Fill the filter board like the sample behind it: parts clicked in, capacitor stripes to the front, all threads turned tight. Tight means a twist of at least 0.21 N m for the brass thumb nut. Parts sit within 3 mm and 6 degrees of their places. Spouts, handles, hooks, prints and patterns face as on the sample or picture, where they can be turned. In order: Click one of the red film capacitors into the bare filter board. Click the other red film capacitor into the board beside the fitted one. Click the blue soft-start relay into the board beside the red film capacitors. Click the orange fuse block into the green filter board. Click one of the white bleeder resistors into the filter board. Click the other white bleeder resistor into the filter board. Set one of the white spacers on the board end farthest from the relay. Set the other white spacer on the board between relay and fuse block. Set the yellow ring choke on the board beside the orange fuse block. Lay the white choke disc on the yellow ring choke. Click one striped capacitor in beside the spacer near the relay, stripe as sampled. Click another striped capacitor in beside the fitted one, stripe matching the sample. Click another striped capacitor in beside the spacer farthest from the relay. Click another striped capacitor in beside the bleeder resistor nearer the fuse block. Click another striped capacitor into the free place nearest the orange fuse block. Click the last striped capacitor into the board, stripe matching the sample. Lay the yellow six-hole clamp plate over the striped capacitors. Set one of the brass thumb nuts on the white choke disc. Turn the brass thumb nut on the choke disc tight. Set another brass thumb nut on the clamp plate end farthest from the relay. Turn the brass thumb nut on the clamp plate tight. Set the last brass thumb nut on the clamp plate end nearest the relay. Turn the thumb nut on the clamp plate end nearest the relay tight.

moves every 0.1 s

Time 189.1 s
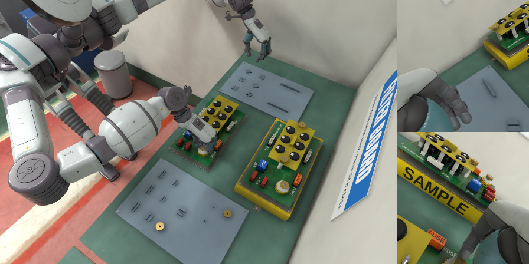C554 R509709383503600498584496446012t520536653i524579655m509556587e397658322 L567683492500600499415501553029t522467653i534418655m509417654e483650601

Rt501496500i500505500
Rt497498500i504503500
Rt490501500i510499500
Rt484506500i514494500
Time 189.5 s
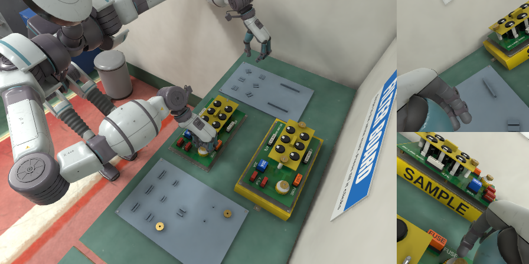C554 R509709383503600498584496445015t514534653i531581655m509556587e397658322 L567683492500600499415501553029t522467653i534418655m509417654e483650601

Rt485509500i514491500
Rt493510499i507491499
Rt503512499i498489498
Rt511514498i493486496
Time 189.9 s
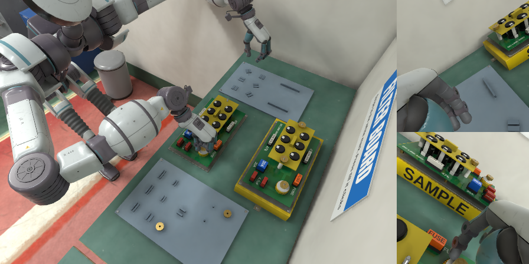C554 R509709383503600498584496445000t504544653i540571654m509556587e397658322 L567683492500600499415501553029t522467653i534418655m509417654e483650601

Rt512513498i493487496
Rt513508499i494491497
Rt513508499
Rt514508499i494491496
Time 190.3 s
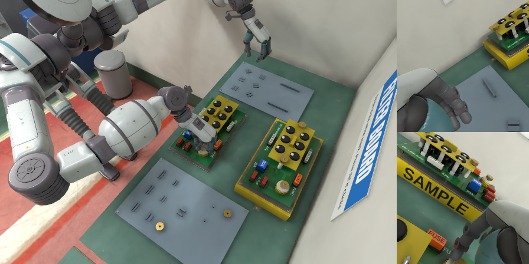C554 R509709383503600498584496445000t507543653i537571655m509556587e397658322 L567683492500600499415501553029t522467653i534418655m509417654e483650601

Rt515510497i494491495
Rt515511497i493490495
Rt515512496i493489495
R500500500t515514496i494488496
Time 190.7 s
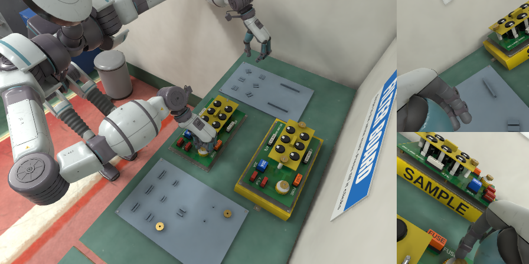C554 R509709383503600498584496445008t514538653i529576655m509556587e397658322 L567683492500600499415501553029t522467653i534418655m509417654e483650601

Ri496487495
Rt511516495i498486496
Rt503498499i498503500
Rt501496499i499505500
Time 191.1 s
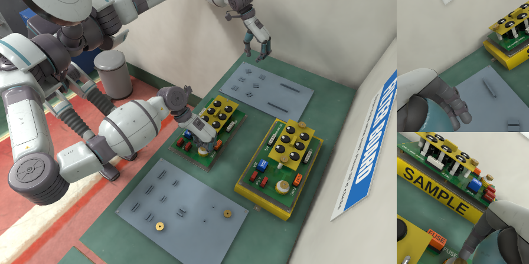C554 R509709383503600498584496445013t521535653i523579655m509556587e397658322 L567683492500600499415501553029t522467653i534418655m509417654e483650601

Rt498497500i502504500
Rt492500500i508501500
Rt486504500i514496500
Rt484508500i515492500
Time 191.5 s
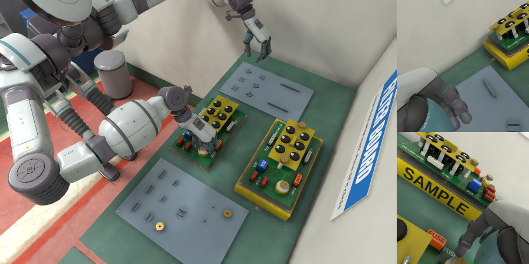C554 R509709383503600498584496445012t510535653i535580655m509556587e397658322 L567683492500600499415501553029t522467653i534418655m509417654e483650601

Rt489509500i509491500
Rt499511500i501490499
Rt508513499i494488497
Rt512514498i492486495
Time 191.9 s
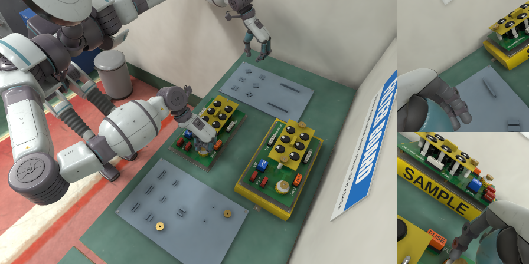C554 R509709383503600498584496445000t505544653i538571655m509556587e397658322 L567683492500600499415501553029t522467653i534418655m509417654e483650601

Rt513509499i494490496
Rt514508499
Ri495490496
Rt515509498i494490496
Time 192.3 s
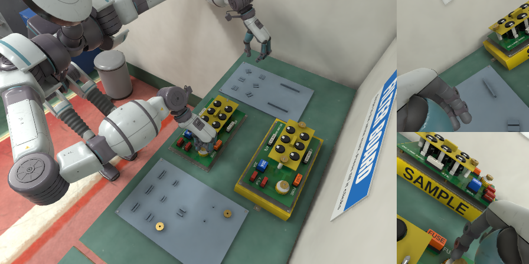C554 R509709383503600498584496445002t508542653i536572655m509556587e397658322 L567683492500600499415501553029t522467653i534418655m509417654e483650601

Rt515510497i493490495
Rt516512496i493489495
Rt515513496i493488495
Rt514515495
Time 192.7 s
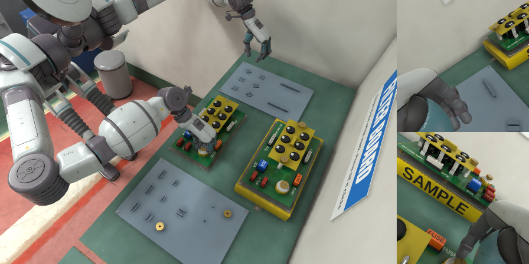C554 R509710382503600498584496445010t517537654i527577655m509556587e397658322 L567683492500600499415501553029t522467653i534418655m509417654e483650601

Rt512516495i498486495
Rt503500500i498501500
Rt501497500i499504500
Rt499496500i500505500
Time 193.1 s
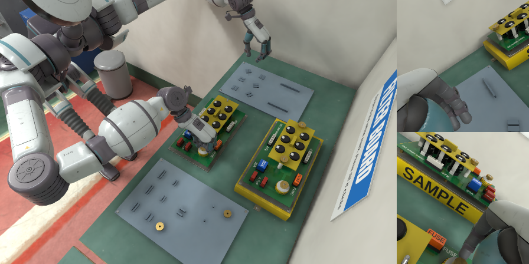C554 R509709383503600498584496446014t521534654i524580655m509556587e397658322 L567683492500600499415501553029t522467653i534418655m509417654e483650601

Rt495498499i505502499
Rt488502500i511498500
Rt484507500i515493500
Rt486509500i513492500
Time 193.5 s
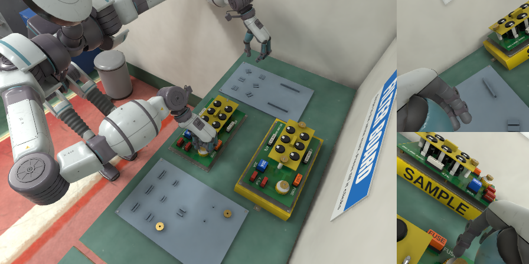C554 R509709383503600498584496445010t507537654i538578655m509556587e397658322 L567683492500600499415501553029t522467653i534418655m509417654e483650601

Rt495510499i505491499
Rt505512499i497489498
Rt511514498i492486496
Rt514509500i494490497
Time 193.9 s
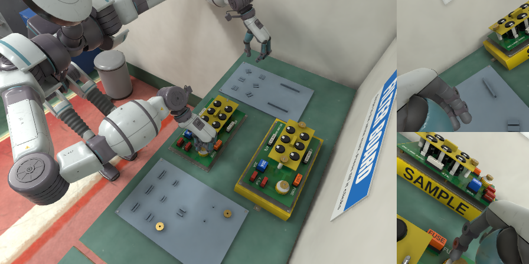C554 R509709383503600498584496445000t505545653i538570654m509556587e397658322 L567683492500600499415501553029t522467653i534418655m509417654e483650601

Ri495491497
Rt513508499i495491497
Rt513509498i494490496
Rt514510496i493490495
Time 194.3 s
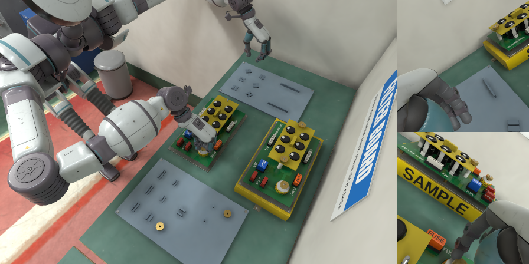C554 R509709383503600498584496445003t510541654i535573655m509556587e397658322 L567683492500600499415501553029t522467653i534418655m509417654e483650601

Rt514511496i493490495
Rt514513496i493489495
Rt513514496
Rt512515495i497487495
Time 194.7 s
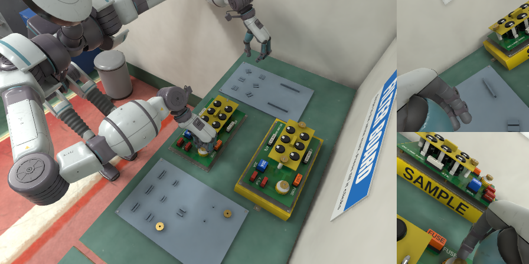C554 R509709383503600498584496445009t518537654i526577655m509556587e397658322 L567683492500600499415501553029t522467653i534418655m509417654e483650601

Rt505500499i497501500
Rt502497499i498504500
Rt501496500i499505500
Rt498497500i503503500
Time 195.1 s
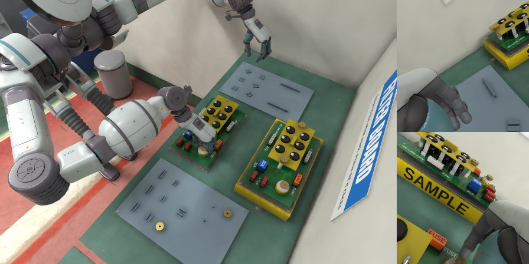C554 R509709383503600498584496446015t521533653i524581655m509556587e397658322 L567683492500600499415501553029t522467653i534418655m509417654e483650601

Rt491500500i509500500
Rt485505500i514495500
Rt484509500i514492500
Rt491510500i508491500
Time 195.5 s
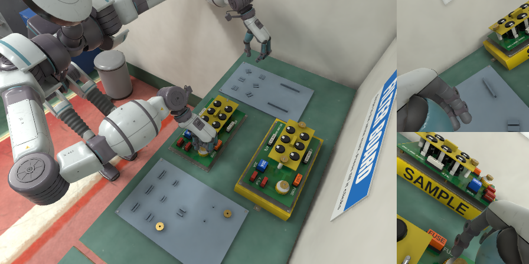C554 R509709383503600498584496445007t504538653i540576655m509556587e397658322 L567683492500600499415501553029t522467653i534418655m509417654e483650601

Rt501511499i500490498
Rt510514499i494487497
Rt512514498i493486495
Rt513508500i494490497
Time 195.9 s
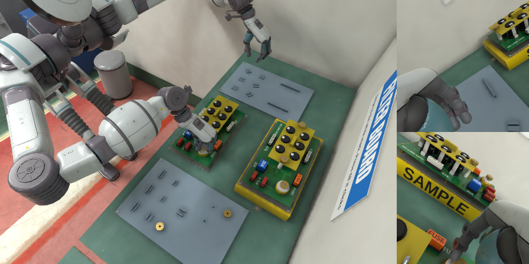C554 R509709383503600498584496445000t506545653i538570655m509556587e397658322 L567683492500600499415501553029t522467653i534418655m509417654e483650601

Rt513508499i494491496
Rt514508498i494491496
R500501500t515509497i494491495
Rt515511496i494490495
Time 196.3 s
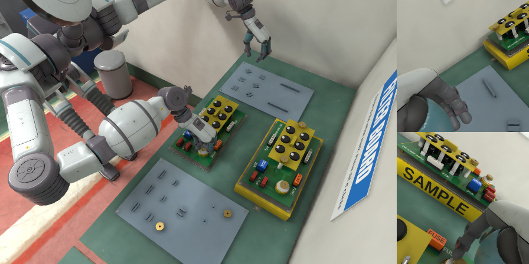C554 R509710383503600498584496445004t510540653i534574655m509556587e397658322 L567683492500600499415501553029t522467653i534418655m509417654e483650601

Rt515512496i493489495
Rt515513496i494488496
Rt513515496i495487496
Rt512516496
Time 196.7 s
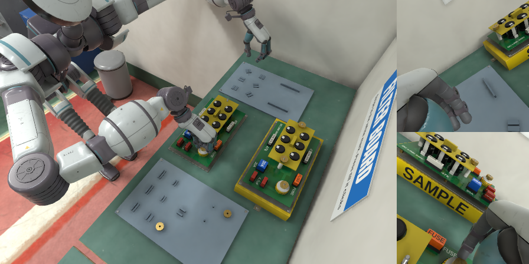C554 R509710383503600498584496445010t519536653i525578655m509556587e397658322 L567683492500600499415501553029t522467653i534418655m509417654e483650601

Rt504499500i498502500
Rt502496499i500504499
Rt499497499i501504499
Rt494499500i506501500
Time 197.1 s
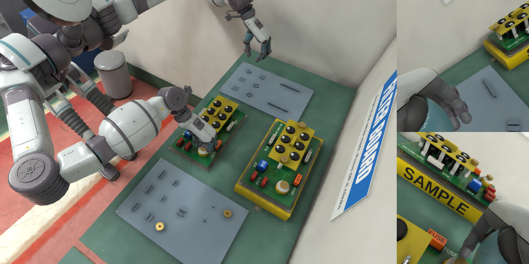C554 R509710383503600498584496446016t520533653i525582654m509556587e397658322 L567683492500600499415501553029t522467653i534418655m509417654e483650601

Rt487503500i512497500
Rt484508500i515493500
Rt488510500i511491500
Rt497510500i503491500
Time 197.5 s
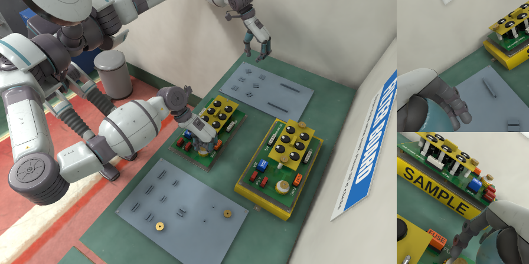C554 R509710383503600498584496445004t503541653i541574655m509556587e397658322 L567683492500600499415501553029t522467653i534418655m509417654e483650601

Rt507512499i496488498
Rt512514498i493486496
Rt514509499i494490496
Ri494490496
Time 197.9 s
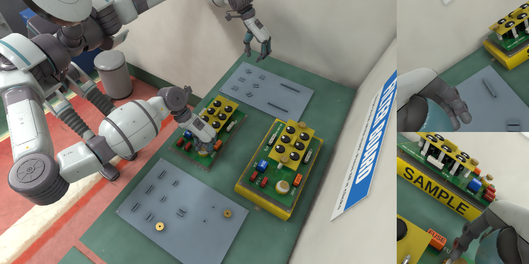C554 R509710383503600498584496445000t507543653i538571655m509556587e397658322 L567683492500600499415501553029t522467653i534418655m509417654e483650601

Rt514509499i494490496
Rt513510498i493490496
Rt513511497i493489495
Rt513512496i493488495
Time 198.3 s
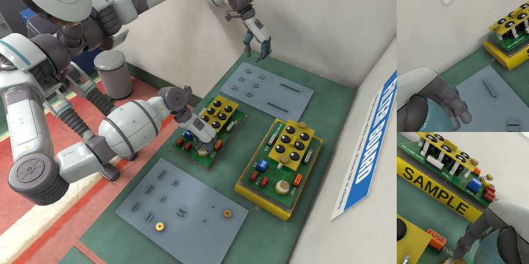C554 R509710383503600498584496445006t513539654i532575655m509556587e397658322 L567683492500600499415501553029t522467653i534418655m509417654e483650601

Rt513513495i494487495
Rt512515495i495487495
Rt511516495
Rt503500499i498501499
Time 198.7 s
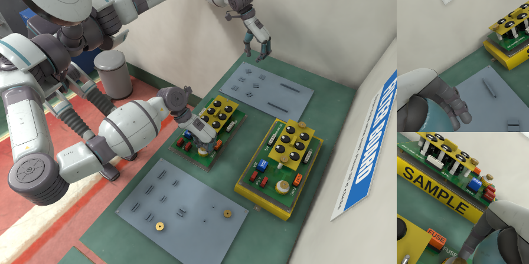C554 R509710382503600498584496445010t521537653i524577655m509556587e397658322 L567683492500600499415501553029t522467653i534418655m509417654e483650601

Rt501497500i500504500
Rt500496500i500505500
Rt496497500i504503500
Rt490501500i510499500
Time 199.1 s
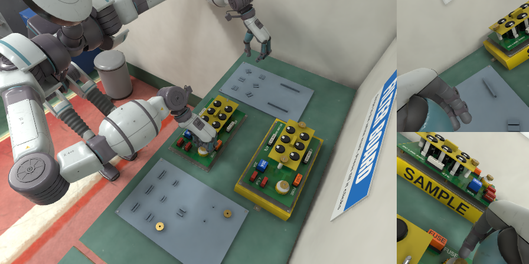C554 R509710383503600498584496446016t519533653i526582655m509556587e397658322 L567683492500600499415501553029t522467653i534418655m509417654e483650601

Rt485506500i515494500
Rt485509500i513491500
Rt493510499i507491499
Rt503512499i499489498
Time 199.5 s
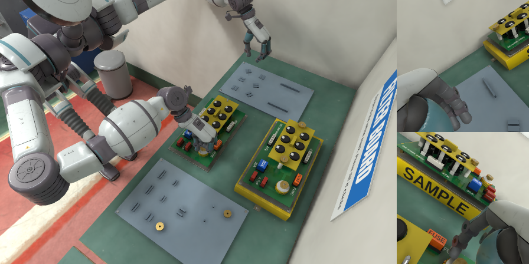C554 R509710383503600498584496445001t504543653i541572655m509556587e397658322 L567683492500600499415501553029t522467653i534418655m509417654e483650601

Rt510514498i493487496
Rt511513498i492487496
Rt513508499i494491497
Ri495491497
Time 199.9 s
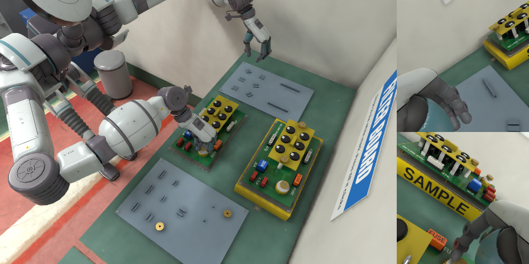C554 R509710383503600498584496445000t507544653i537571655m509556587e397658322 L567683492500600499415501553029t522467653i534418655m509417654e483650601

Rt514508498i494491496
Rt514510498i493491496
Rt515511497i493490495
Rt515512496i494489495
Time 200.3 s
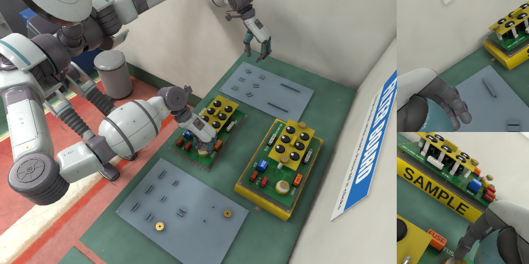C554 R509710383503600498584496445007t512539654i530576655m509556587e397658322 L567683492500600499415501553029t522467653i534418655m509417654e483650601

Rt514514495i495488495
Rt513515495i496487495
hold
Rt503499500i498503500
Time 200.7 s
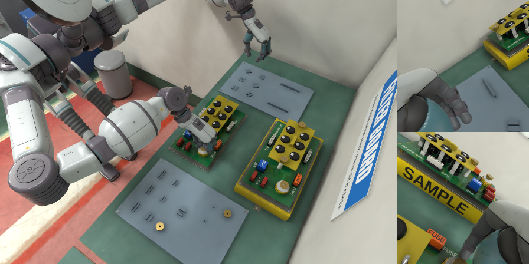C554 R509710383503600498584496445011t521536653i523578655m509556587e397658322 L567683492500600499415501553029t522467653i534418655m509417654e483650601

Rt501496499i500505500
R501500501t499497500i502504500
Rt493500500i508501500
Rt486504500i513496500
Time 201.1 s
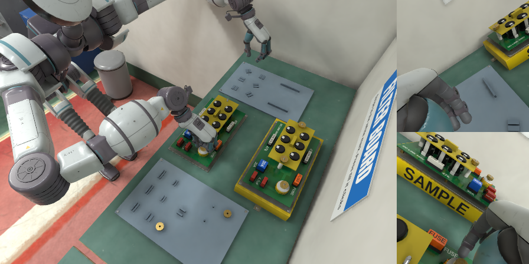C554 R509710383503600498584496445015t516533653i529582655m509556587e397658322 L567683492500600499415501553029t522467653i534418655m509417654e483650601

Rt484508500i515492500
Rt489509500i510491500
Rt499511500i502490499
Rt508513499i495487497
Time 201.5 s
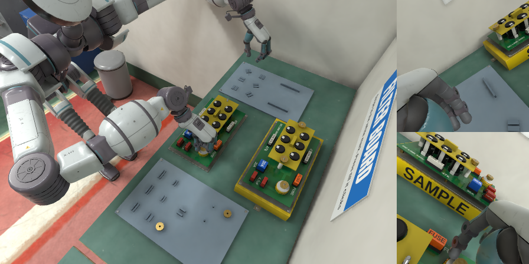C554 R509710383503600498584496445000t504543653i540571655m509556587e397658322 L567683492500600499415501553029t522467653i534418655m509417654e483650601

Rt512514498i492486496
Rt514509499i494490497
Ri494490496
Rt514509498i494490495
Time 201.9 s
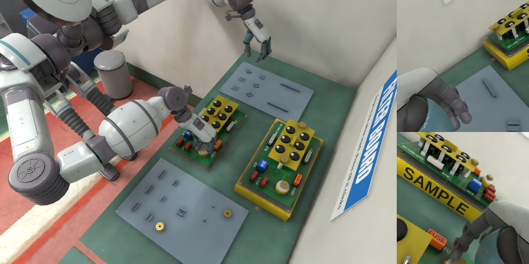C554 R509710383503600498584496445002t507542654i537571655m509556587e397658322 L567683492500600499415501553029t522467653i534418655m509417654e483650601

Rt514510497i493490495
Rt515512496i493490495
Rt514513496i493489495
Rt513514495i494488495
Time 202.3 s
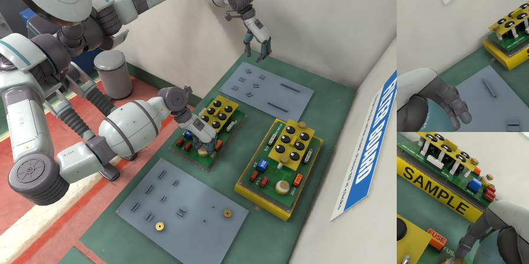C554 R509710383503600498584496445008t515538653i531576655m509556587e397658322 L567683492500600499415501553029t522467653i534418655m509417654e483650601

Rt511515495i495487495
Rt510516495
Rt502500500i498502500
Rt500497500i500505500
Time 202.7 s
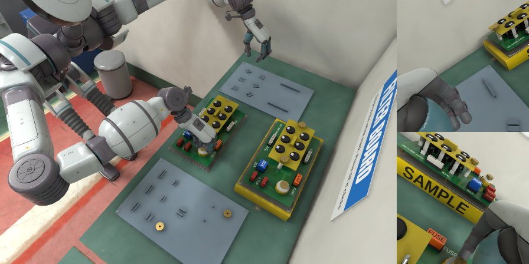C554 R509710383503600498584496445012t521536653i523579655m509556587e397658322 L567683492500600499415501553029t522467653i534418655m509417654e483650601

Rt499496500i501505500
Rt495498499i505503500
Rt488502499i511498500
Rt484507500i515493500
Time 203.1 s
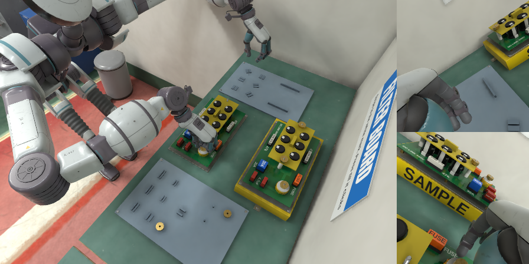C554 R509710383503600498584496445014t513534653i532581655m509556587e397658322 L567683492500600499415501553029t522467653i534418655m509417654e483650601

Rt486509500i513491500
Rt495510500i505491499
Rt505512499i497489498
Rt511514499i492486496
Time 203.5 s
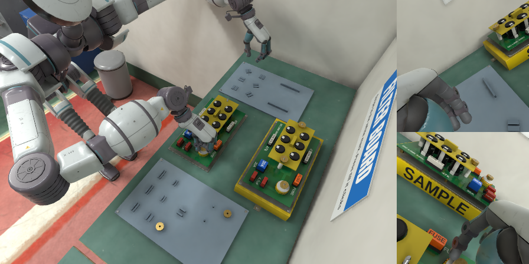C554 R509710383503600498584496445000t505544653i539569654m509556587e397658322 L567683492500600499415501553029t522467653i534418655m509417654e483650601

Rt514509500i494490497
Ri495491497
Rt513508499i494491497
Rt514509498i494491496
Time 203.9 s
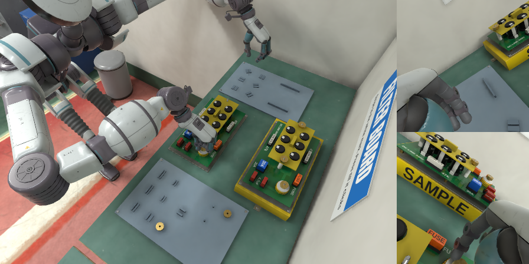C554 R509709383503600498584496445002t508542654i536572655m509556587e397658322 L567683492500600499415501553029t522467653i534418655m509417654e483650601

Rt514510496i493490495
R500501500t515511496i494490495
Ri494489495
Rt514514496i495488496
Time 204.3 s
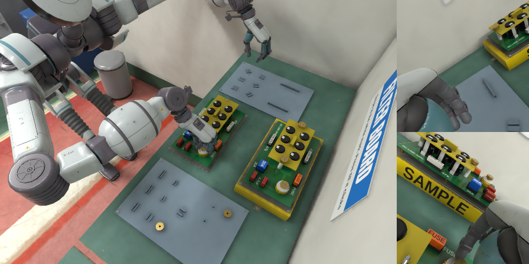C554 R509710383503600498584496445009t515537653i528576655m509556587e397658322 L567683492500600499415501553029t522467653i534418655m509417654e483650601

hold
Rt505500499i496502500
Rt503498499i498504499
Rt501496499i499505499
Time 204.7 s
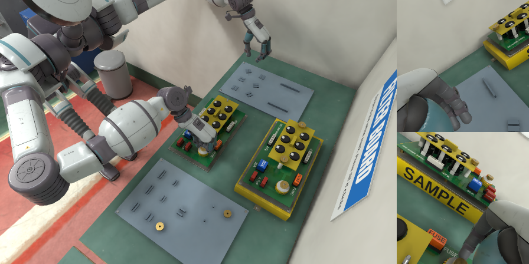C554 R509710383503600498584496446013t521535653i524580655m509556587e397658322 L567683492500600499415501553029t522467653i534418655m509417654e483650601

Rt498497500i503503500
Rt491500500i509500500
Rt485505500i514495500
Rt484509500i514492500
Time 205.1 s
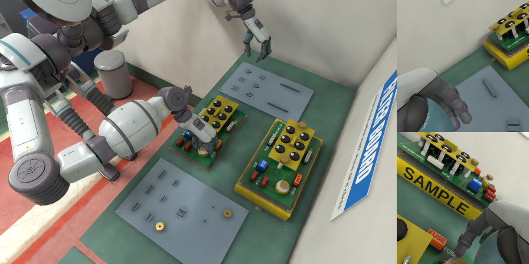C554 R509710383503600498584496445014t512534653i533580655m509556587e397658322 L567683492500600499415501553029t522467653i534418655m509417654e483650601

Rt491510500i508491500
Rt501511500i500490499
Rt510514499i494487497
Rt512514498i492486496
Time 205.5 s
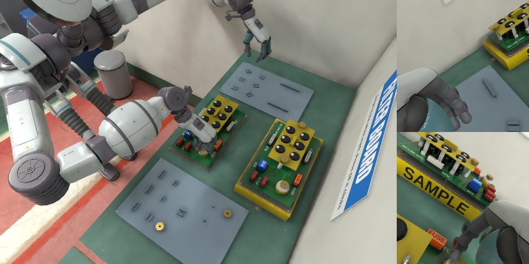C554 R509710383503600498584496445000t505545653i539570655m509556587e397658322 L567683492500600499415501553029t522467653i534418655m509417654e483650601

Rt513509499i494490497
Rt513508499i494491496
Rt514508499
Rt515510497i494491495
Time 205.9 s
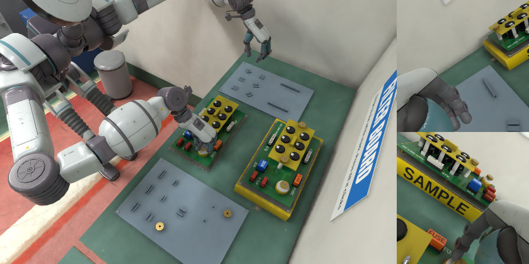C554 R509710383503600498584496445002t508542653i535572655m509556587e397658322 L567683492500600499415501553029t522467653i534418655m509417654e483650601

Rt515511496i493490495
Rt515512496i493489495
Rt515514496i494488496
Rt514515496i496487496
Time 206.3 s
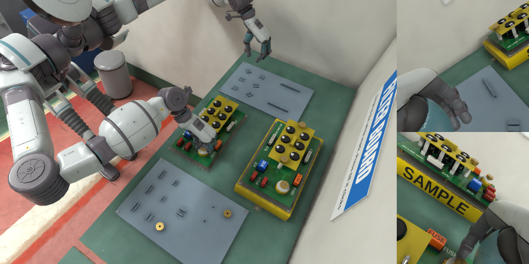C554 R509710383503600498584496445010t516537653i526577655m509556587e397658322 L567683492500600499415501553029t522467653i534418655m509417654e483650601

hold
Rt504499499i498502499
Rt501496499i500505499
Rt499497499i501504500
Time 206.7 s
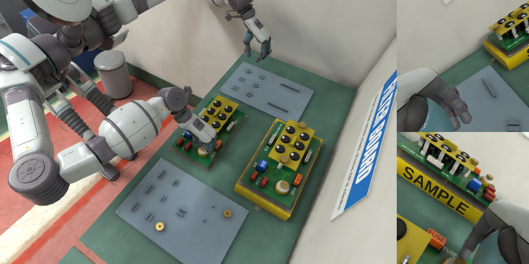C554 R509710383503600498584496446015t521533653i524581654m509556587e397658322 L567683492500600499415501553029t522467653i534418655m509417654e483650601

Rt494499500i507502500
Rt487504500i512497500
Rt484508500i515493500
Rt488510500i511491500
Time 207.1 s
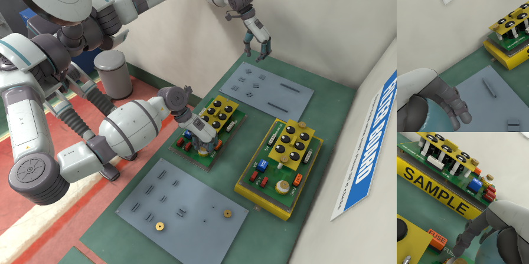C554 R509710383503600498584496445009t506538653i538578655m509556587e397658322 L567683492500600499415501553029t522467653i534418655m509417654e483650601

Rt497510500i504490499
Rt506512499i496488497
Rt511514498i492486496
Rt514509499i494490497
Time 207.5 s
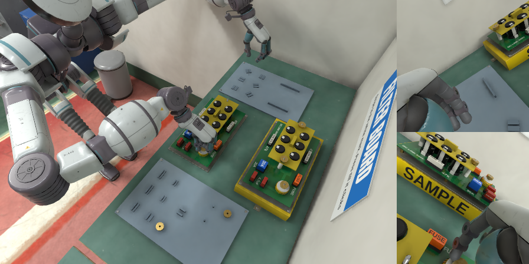C554 R509710383503600498584496445000t505545653i538570654m509556587e397658322 L567683492500600499415501553029t522467653i534418655m509417654e483650601

Ri494491497
Rt513509499
Rt513510498i494491496
Rt514511496i494490495
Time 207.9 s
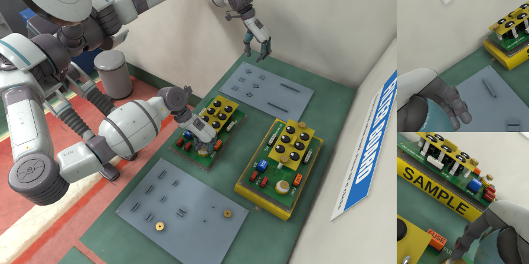C554 R509710383503600498584496445004t510540654i535573655m509556587e397658322 L567683492500600499415501553029t522467653i534418655m509417654e483650601

Rt514512496i493490495
Rt514513495i494489495
Rt513514496i495488496
Rt511516495i497487496
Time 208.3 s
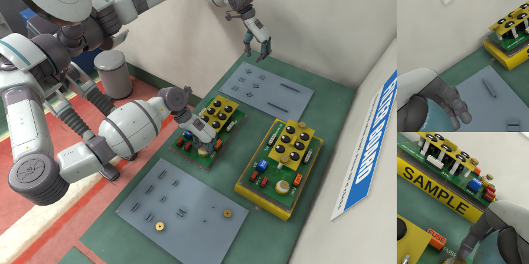C554 R509710383503600498584496445009t519537653i526577655m509556587e397658322 L567683492500600499415501553029t522467653i534418655m509417654e483650601

Rt503500500i496502500
Rt501497500i498504500
Rt501496500i500505500
Rt497498499i504503500
